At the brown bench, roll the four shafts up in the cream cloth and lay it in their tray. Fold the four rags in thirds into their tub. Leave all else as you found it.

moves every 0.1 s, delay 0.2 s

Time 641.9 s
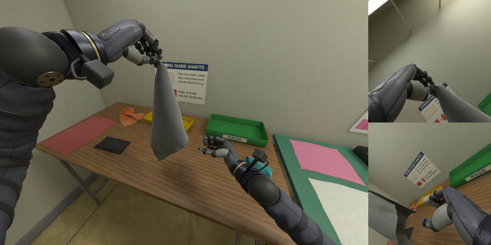C534 R519584338410509542542500591040t515519624i521575625m504574625r488575622l472577609e605622250 L480511342539554575459583462000t515453621i521441626m503447624r487450622l472448610e391560297 E500534

hold
hold
hold
hold
hold
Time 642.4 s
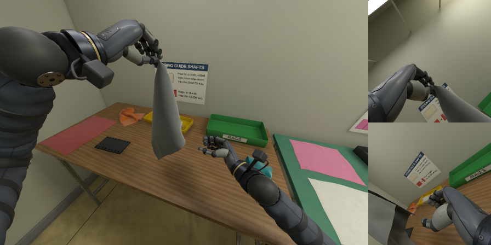C534 R519584338410509542542500591040t515519624i521575625m504574625r488575622l472577609e605622250 L480511342539554575459583462000t515453621i521441626m503447624r487450622l472448610e391560297 E500534

hold
hold
hold
hold
hold
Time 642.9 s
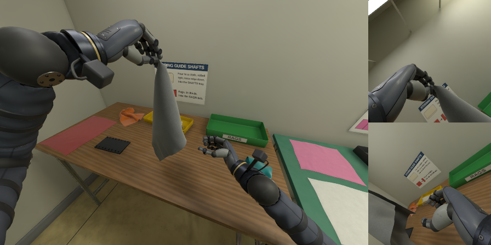C534 R519584338410509542542500591040t515519624i521575625m504574625r488575622l472577609e605622250 L480511342539554575459583462000t515453621i521441626m503447624r487450622l472448610e391560297 E500534

hold
hold
hold
hold
hold
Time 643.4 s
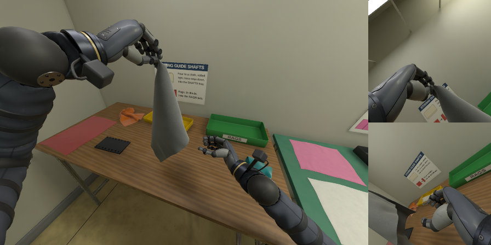C534 R519584338410509542542500591040t515519624i521575625m504574625r488575622l472577609e605622250 L480511342539554575459583462000t515453621i521441626m503447624r487450622l472448610e391560297 E500534

hold
hold
hold
hold
hold
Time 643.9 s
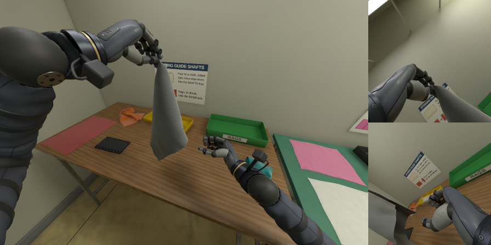C534 R519584338410509542542500591040t515519624i521575625m504574625r488575622l472577609e605622250 L480511342539554575459583462000t515453621i521441626m503447624r487450622l472448610e391560297 E500534

hold
hold
hold
hold
hold
